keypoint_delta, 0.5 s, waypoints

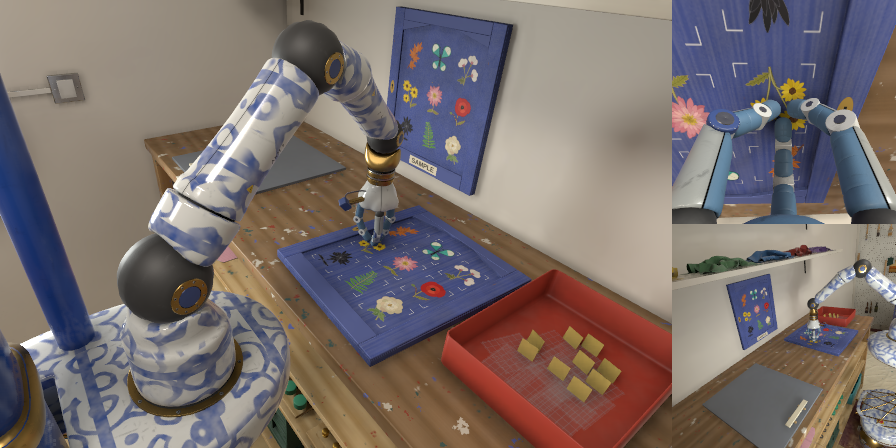R 107 563 843, -1 100 1, -5 -1 100, 9, tips 0 -13 147, 11 6 147, -11 5 147. Base. Camera 593, 2 53 85, 100 -3 0

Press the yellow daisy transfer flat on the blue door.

R476504489500500496499500505t500498501i501501500m500501500 B500500500
